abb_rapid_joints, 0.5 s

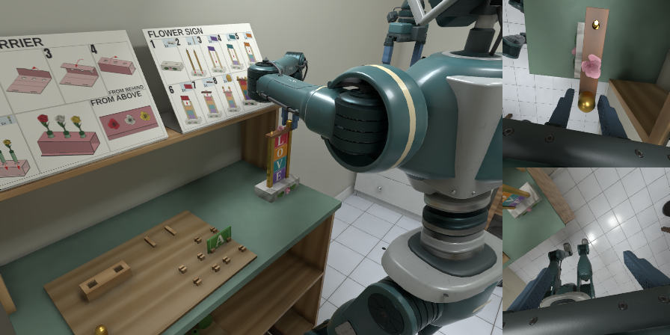R joints 143 51 -112 112 -53 98 -123, 355 -219 465, 0 0 -100, 0 -100 0, 110. L joints 91 6 -90 57 -89 91 -26, 564 20 254, -1 0 -100, 97 23 0, 37. Torso joints 444. Base. Camera -320 621 639, 79 -40 -47, -45 -89 1
T_ROB_R: MoveAbsJ [143.4,51.1,-112.5,112.4,-52.8,97.5,-122.9], vmax, fine, tool0;
T_ROB_R: g_MoveTo 110.0;
T_ROB_L: MoveAbsJ [90.5,5.7,-90.2,56.5,-89.4,90.6,-26.0], vmax, fine, tool0;
T_ROB_L: g_MoveTo 36.8;
Set_torso [443.7];
Set_base [0.0,0.0,0.0];

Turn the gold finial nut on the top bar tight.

T_ROB_L: MoveAbsJ [90.6,5.9,-90.2,56.9,-89.4,90.3,43.9], vmax, fine, tool0;
